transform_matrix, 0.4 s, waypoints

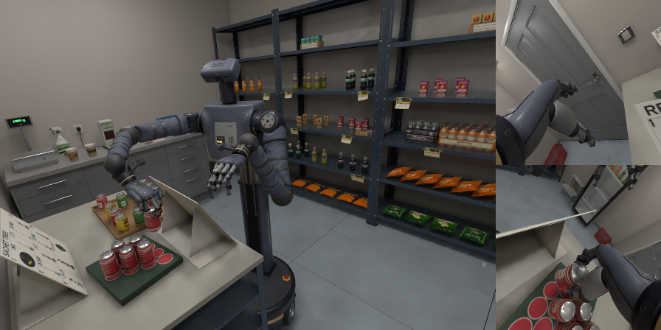R 587 -72 211, -1 0 -100, -3 100 0, 45, tips 15 16 125, 24 76 126, 6 76 125, -10 42 56, -22 41 51. L 539 225 327, 57 0 -82, -82 0 -57, 96, tips 15 12 123, 21 -106 124, 4 -106 125, -13 -107 122, -28 -104 102. Base. Camera 1188 694 694, -82 -45 -34, -45 89 -9
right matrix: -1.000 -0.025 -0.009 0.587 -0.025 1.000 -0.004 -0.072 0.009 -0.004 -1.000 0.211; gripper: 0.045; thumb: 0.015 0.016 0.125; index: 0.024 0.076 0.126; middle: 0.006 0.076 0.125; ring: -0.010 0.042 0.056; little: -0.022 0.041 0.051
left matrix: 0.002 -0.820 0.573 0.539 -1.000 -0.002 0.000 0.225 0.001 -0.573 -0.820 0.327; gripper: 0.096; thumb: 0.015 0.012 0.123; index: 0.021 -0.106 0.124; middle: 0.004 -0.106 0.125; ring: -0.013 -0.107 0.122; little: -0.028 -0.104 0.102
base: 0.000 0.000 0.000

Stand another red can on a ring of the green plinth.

right matrix: -0.999 -0.035 -0.004 0.609 -0.035 0.999 -0.003 -0.027 0.004 -0.003 -1.000 0.191; gripper: 0.032; thumb: 0.017 0.042 0.119; index: 0.022 0.063 0.123; middle: 0.006 0.062 0.121; little: -0.021 0.041 0.051
left matrix: 0.001 -0.821 0.571 0.538 -1.000 -0.002 -0.001 0.224 0.002 -0.571 -0.821 0.328
